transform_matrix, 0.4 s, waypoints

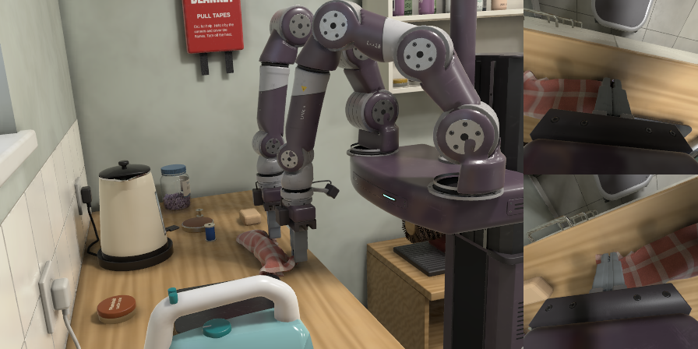R 335 -171 30, -1 0 -100, 14 99 0, 2. L 321 -19 29, 1 -1 -100, -2 100 -1, 6. Base. Camera 624 969 478, -22 -94 -25, -97 24 -7
right matrix: -0.991 0.137 -0.008 0.335 0.137 0.991 -0.002 -0.171 0.007 -0.003 -1.000 0.030; gripper: 0.002
left matrix: -1.000 -0.023 0.012 0.321 -0.023 1.000 -0.007 -0.019 -0.011 -0.007 -1.000 0.029; gripper: 0.006
base: 0.000 0.000 0.000

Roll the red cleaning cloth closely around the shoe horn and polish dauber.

right matrix: -1.000 0.005 -0.011 0.316 0.005 1.000 -0.007 -0.185 0.011 -0.008 -1.000 0.037; gripper: 0.000
left matrix: -1.000 -0.022 0.008 0.301 -0.022 1.000 -0.007 -0.022 -0.008 -0.008 -1.000 0.036; gripper: 0.001
